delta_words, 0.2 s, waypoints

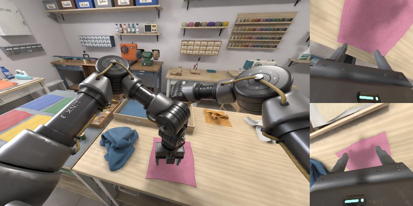R 126 494 416, 0 100 -1, 94 -1 -34, 83. L 58 495 235, -1 100 0, 100 1 0, 81. Base. Camera 1451, 0 57 82, 100 0 0

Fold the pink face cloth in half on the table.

R left 13 down 13 near 4 ccw 9 open 1 L right 16 down 13 near 16 cw 7 open 3 B500500500
